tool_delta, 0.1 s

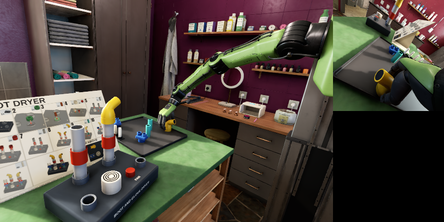R 28 405 986, 1 100 0, -74 1 -67, 35, tips 15 13 124, 22 64 126, 4 61 125, -12 56 122. Base. Camera 431, 2 30 96, 100 -7 0

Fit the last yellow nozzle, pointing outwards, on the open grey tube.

R500500500500500500485t505537491i498479492m500490496r500500500 B500500500
